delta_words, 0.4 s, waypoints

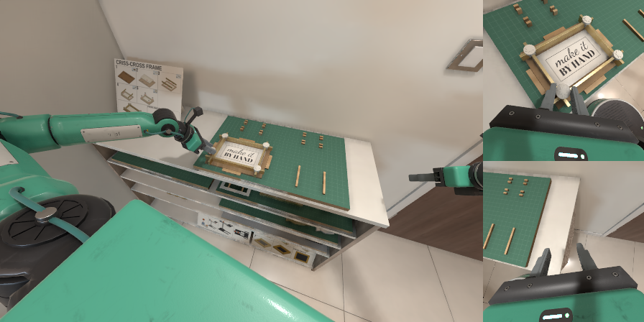R 540 412 309, -2 82 58, 100 0 3, 52. L -123 485 512, 55 79 28, 44 1 -90, 29. Base. Camera 1377, 0 74 67, 100 0 0

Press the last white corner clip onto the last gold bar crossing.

R right 0 tipaway 0 L left 6 down 11 near 4 tipaway 0 close 9 B500500500
